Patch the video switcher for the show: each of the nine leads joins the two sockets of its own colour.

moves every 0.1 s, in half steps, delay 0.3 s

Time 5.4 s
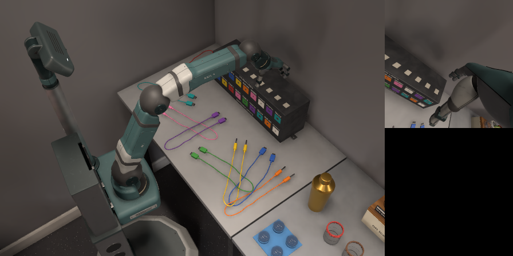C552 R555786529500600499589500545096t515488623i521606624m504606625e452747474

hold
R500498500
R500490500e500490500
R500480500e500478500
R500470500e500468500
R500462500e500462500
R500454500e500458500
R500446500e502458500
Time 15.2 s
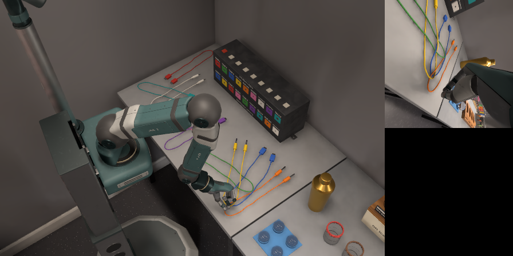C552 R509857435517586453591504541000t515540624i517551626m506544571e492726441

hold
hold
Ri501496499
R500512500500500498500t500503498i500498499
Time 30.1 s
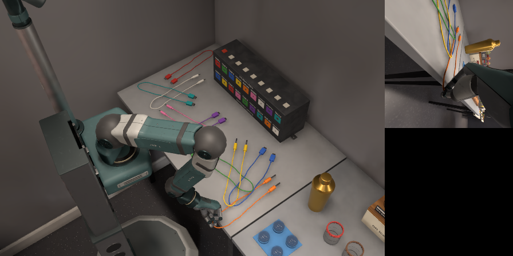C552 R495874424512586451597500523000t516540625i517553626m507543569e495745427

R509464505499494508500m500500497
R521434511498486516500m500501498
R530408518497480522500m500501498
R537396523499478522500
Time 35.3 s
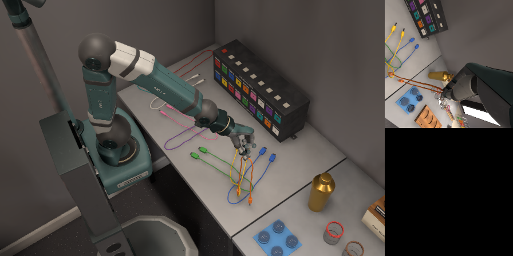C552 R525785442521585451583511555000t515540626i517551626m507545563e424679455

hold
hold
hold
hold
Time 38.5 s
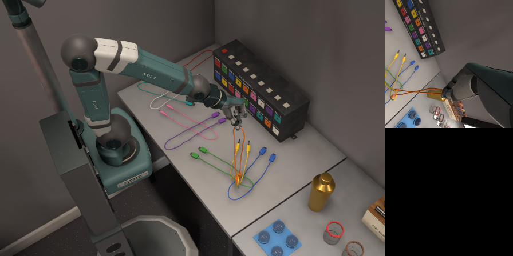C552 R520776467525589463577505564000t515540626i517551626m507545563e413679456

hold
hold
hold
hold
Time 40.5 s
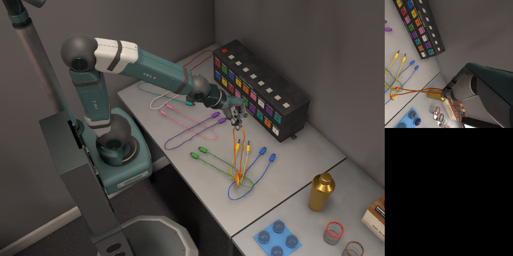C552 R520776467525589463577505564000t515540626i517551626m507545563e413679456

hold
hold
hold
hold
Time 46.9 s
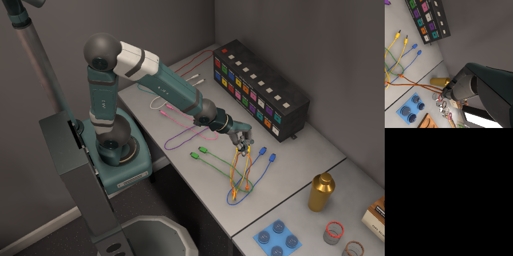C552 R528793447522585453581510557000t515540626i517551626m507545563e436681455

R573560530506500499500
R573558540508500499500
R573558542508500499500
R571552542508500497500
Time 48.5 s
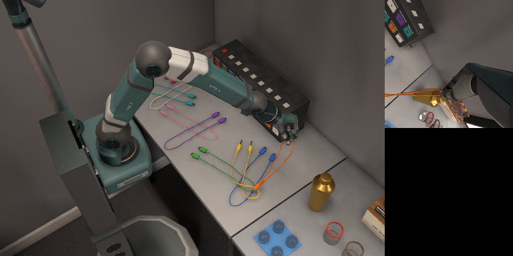C552 R564790461521590462583504556000t515540626i517551626m507545563e458689458

hold
hold
R492490501
R484476502498498500500
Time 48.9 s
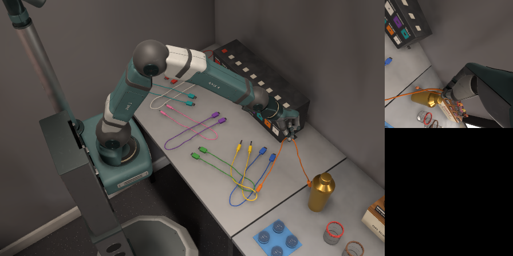C552 R564788462521590462583504556000t515540626i517551626m507545563e458689458

R473460507498496500500
R468450510498494500500
R486456516
R509474521500496498500
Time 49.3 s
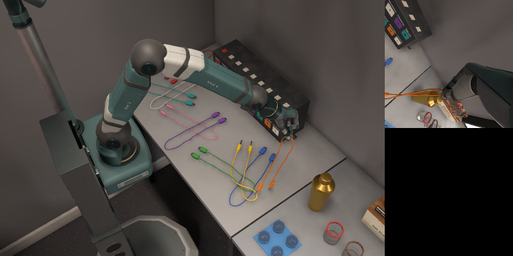C552 R562785462522590462582504557000t515540626i517551626m507545563e453687458

R539492527502498496500
R556506532504500497500
R564516535506500497500
R566520535507500495500
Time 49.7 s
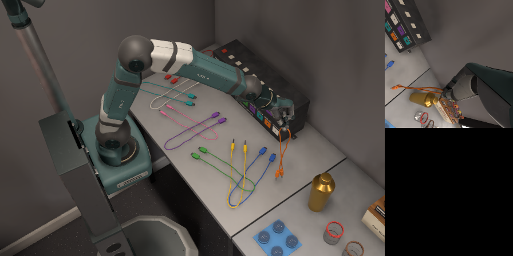C552 R561777466525589463580503559000t515540626i517551626m507545563e451686459

R562526532507502495500
R560532532507502495500
R560536534507502495500
R558538534509504495500
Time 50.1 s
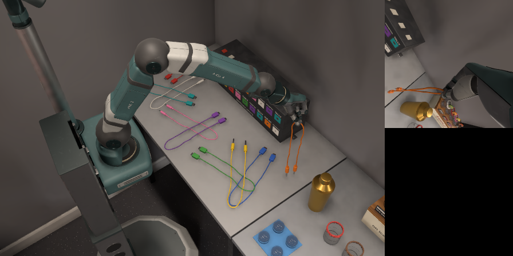C552 R575781473526590466581499559000t515540626i517551626m507545563e463692462

R558540532509504495500
R555538529507504495500
R540528521504502497500
R524516513
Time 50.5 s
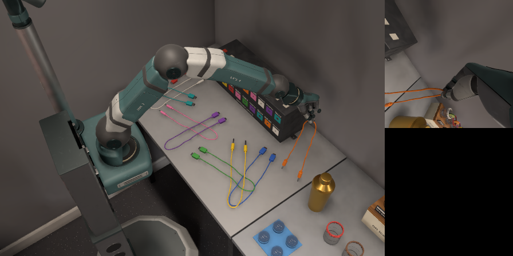C552 R586787479528591470582494557000t515540626i517551626m507545563e472699464

R509506507502500498500
hold
hold
hold
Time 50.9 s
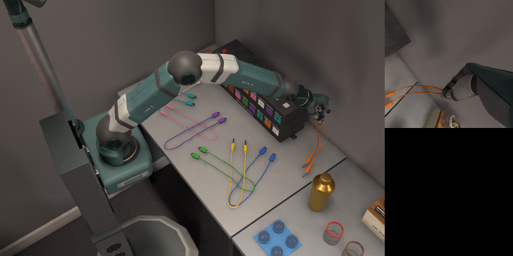C552 R596794484529592473583490555000t515540626i517551626m507545563e481708466

hold
R487492490498500500500
R471484478
R449478461494500501500
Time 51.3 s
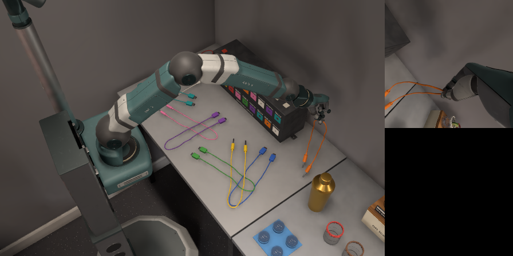C552 R596794484529592473583490555000t515540626i517551626m507545563e480708466

R430478449492498503500
R421494441489498505500
R417514439489498507500
R419530441491500505500
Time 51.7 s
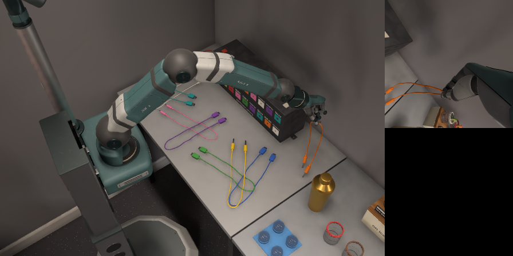C552 R588791478529591471582491556000t515540626i517551626m507545563e472699463

R423542444492500503500
R426554446492500503500
R430562449492500503500
R432566451492500501500
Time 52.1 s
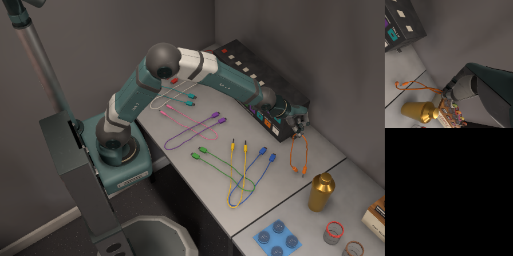C552 R570794466527589464582497557000t515540626i517551626m507545563e463692459

R434568451492502501500
R437574454492500501500
R441578456492500501500
R443580458492500501500
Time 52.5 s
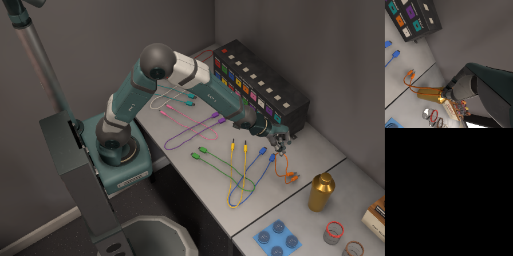C552 R557806457527587459582501557000t515540626i517551626m507545563e462692457

R445582461490500501500
R445584461490500501500
R445584461492500501500
R448586463492502501500
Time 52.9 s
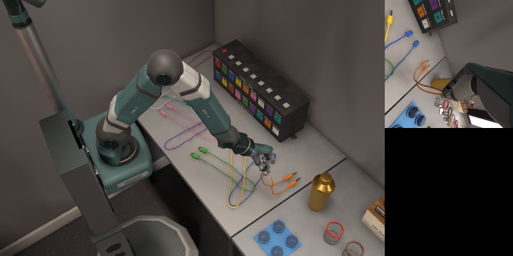C552 R544822447526585454583505556000t515540626i517551626m507545563e468695454

R452588466494504499500
R455592470496506498500
R459594473499508496500
R461596473499510496500
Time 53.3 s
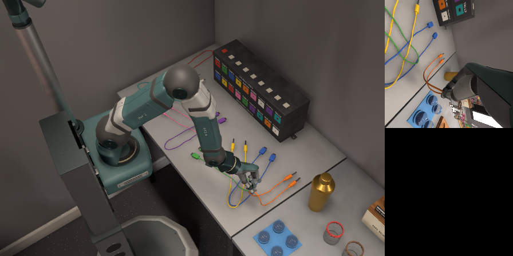C552 R531843438526581448583509555000t515540626i517551626m507545563e483710448

R463592473501510496500
R472570480501508496500
R483544488
R493520495
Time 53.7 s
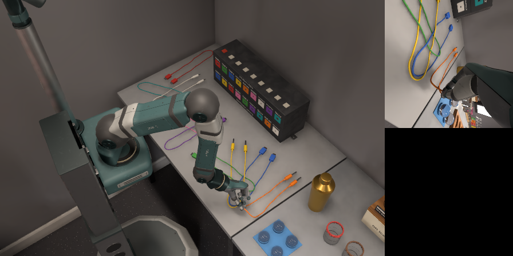C552 R522863432525580446586507550000t515540626i517551626m507545563e494731441

R498506498500500498500
hold
R500498500500500500500
hold
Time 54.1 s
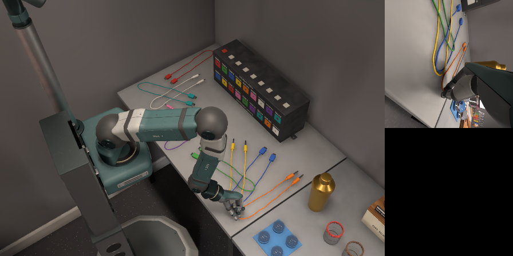C552 R519871430525580445588506548000t515540626i517551626m507545563e497739439

Rt501507497i500496498m500499503
Rt500496499i498507500m500498507
Rt501489499i498517501m500499507
Rt501488499i498518500m500499508
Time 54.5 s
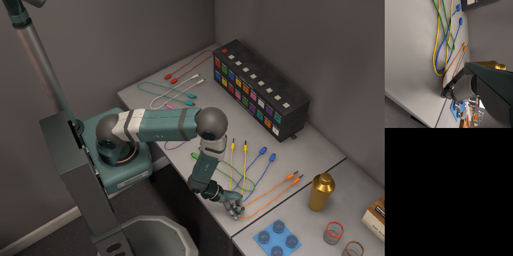C552 R519871430525580445588505548000t515540626i517551626m507545563e497738439

Rt501490499i499513499m500500503
Rt500495500i500504499m500500502
Rt500499500i500499500m500500502
Ri500499500
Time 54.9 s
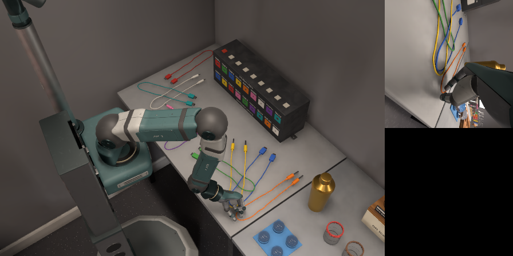C552 R519871430525580445588505548010t515530624i515565626m507543572e497738439

Ri500499500
R500496500
R500480500
R501458504
R506440517500494500500
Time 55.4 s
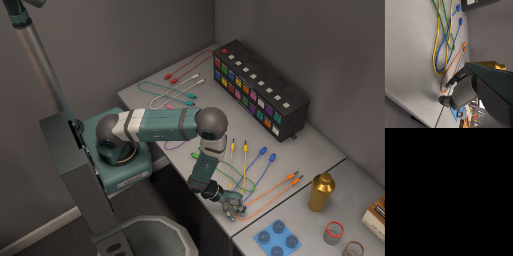C552 R519871430525580445588505548013t515527624i515567625m507543574e497738439

R512432530500492500500
R514442530500492500500
R511458524500494500500
R506480513500496500500
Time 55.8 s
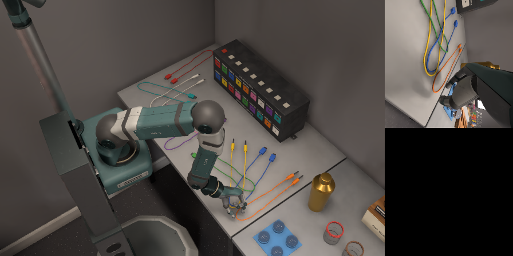C552 R520861432526580446587505550013t515527624i515567625m507543574e492726443

R503494504
hold
hold
hold
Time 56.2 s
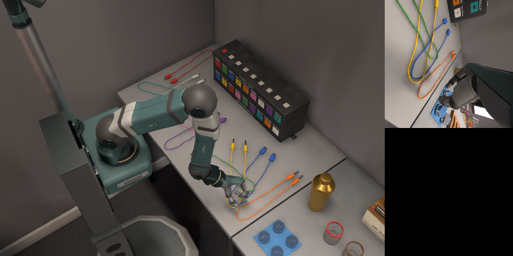C552 R522854437528580447585505553013t515527624i515567625m507543574e489720446

R500492500e500492500
R500478500e500478500
R500464500e500464500
R500452500e496452499
R500446500e492446501
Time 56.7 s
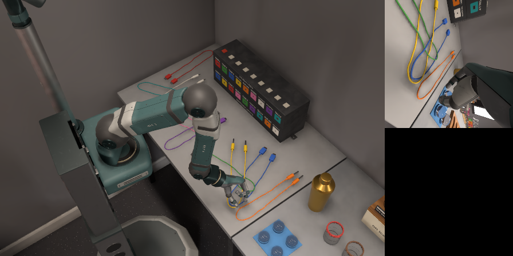C552 R522852437529580447585505553013t515527624i515567625m507543574e489717446

R498456500e496454499
R498462500e500462500
R500462498e502462500
R500460498e500460500
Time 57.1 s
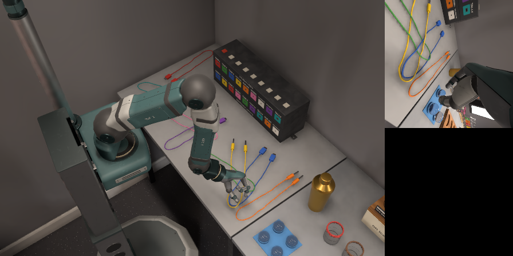C552 R522842437529580447585505553013t515527624i515567625m507543574e488707446

R500462500e500462500
R500464500e500464500
R500464500e502464500
R500466500e504464501
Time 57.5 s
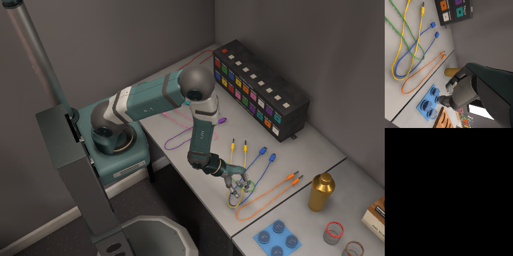C552 R522834436529580447585505553013t515527624i515567625m507543574e488699446

R500474500e508474499
R500486500e508486499
R500496500
hold
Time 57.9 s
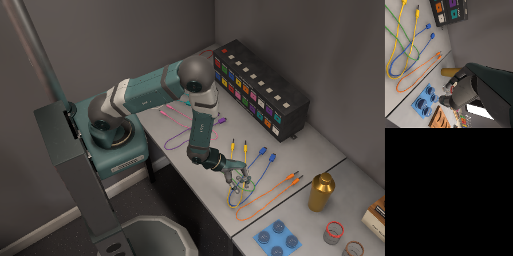C552 R522826437528580447585505553013t515527624i515567625m507543574e489692446

hold
hold
R481508524510504499500t500504500i500496500
R459520549520508501500t500505500
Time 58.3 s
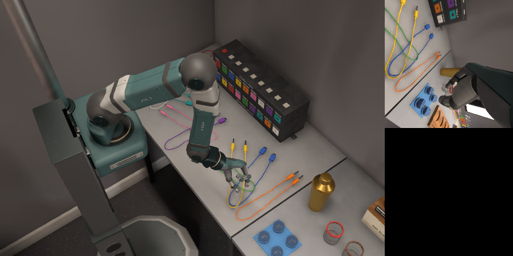C552 R522825437528580447585505553013t515527624i515567625m507543574e490691446

R440530571528510500500i500496500
R430536586534512500500t500504499i500496499
R423540593538510503500t501517494i502483494m500500498
R421540593538508503500t500507498i501493498m499500500
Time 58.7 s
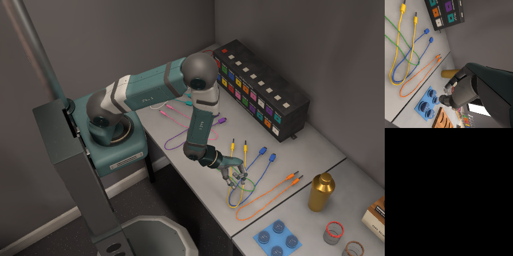C552 R516828443527585454587500550007t516531624i515564625m507543574e492696451

R421540593538506505500t501515495i502486495m500500498
R423542595537504509500t499491503i498510503m500500501
R423542595537502511500t500497501i500503501
R423542593537500513500t499491503i498508503
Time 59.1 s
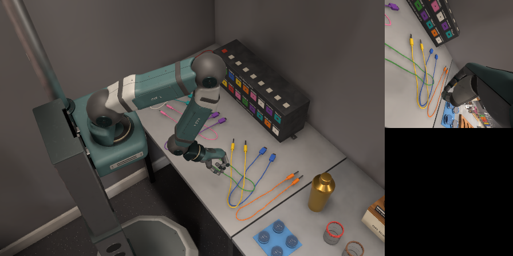C552 R499837464522595477590489542000t516541622i517553622m506543573e498710466

R423542593534496515500i499504502
R423542595532494518500
R423542595532492520500i500501500
R423542595529492522500
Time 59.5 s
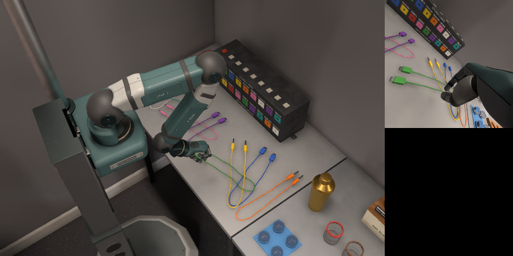C552 R483847484514599503592486537001t515535624i516559625m507543574e495726489

R423542595527492526500
R426540591525492525500
R440532575519494523500
R457524555512496518500
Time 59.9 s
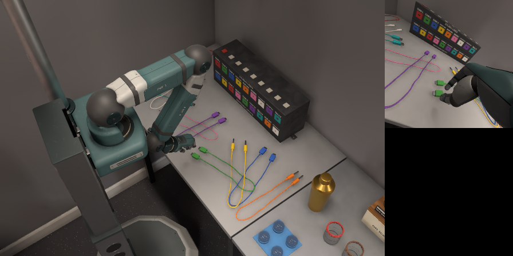C552 R466856505498597525591492540005t515532625i516561625m507543574e480738513

R476512529507498509500
hold
hold
hold
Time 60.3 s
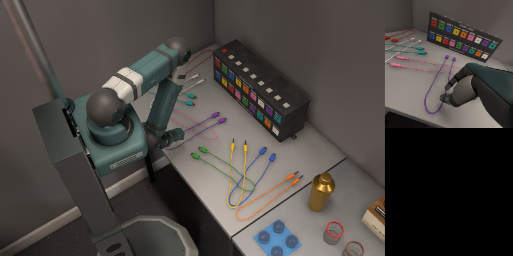C552 R454862520483592536590500543005t515532625i516561625m507543574e467742525

R485510494500496500500
R472520486500494500500
R462528479500492500500
R460530479500490500500
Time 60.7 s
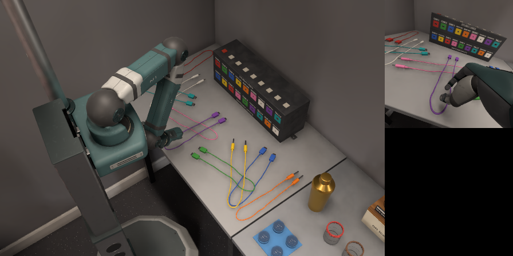C552 R453862520482591537590500544005t515532625i516561625m507543574e466743525

R474532486
R489528494
R487518492500496500500
R477506487500494500500
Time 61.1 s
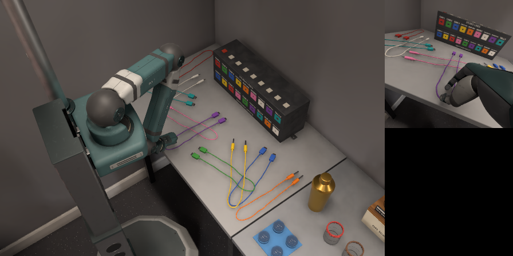C552 R445868516480591535587500549005t515532625i516561625m507543574e461753527

R465500477500492500500
R459500473500490500500
R468506480500492500500
R483514490500494500500
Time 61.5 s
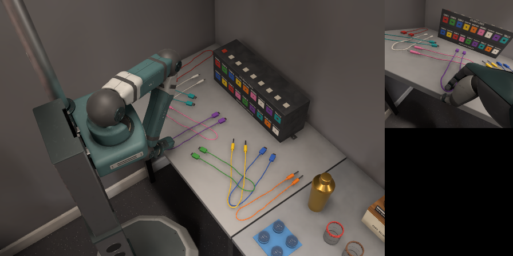C552 R441872514479591535585500552005t515532625i516561625m507543574e458758527

hold
R498504500
hold
Rt500506500i500496500
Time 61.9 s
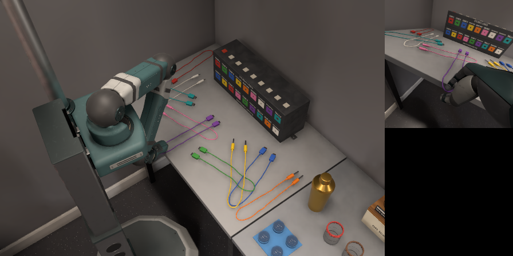C552 R436873510477591534583500557005t515532625i516561625m507543574e454763528

hold
Rt500506500i500495500
Rt500506500i500495500
Rt500506500i500495500
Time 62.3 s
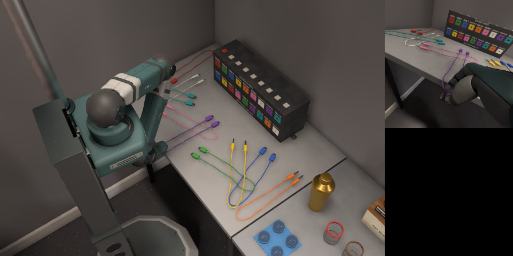C552 R436874510477591534582500557000t515536625i516559625m507543574e454763528

Rt500507500i501495500
Rt500506499i501494499
Rt500506499i501493498
Rt500504499i500496499
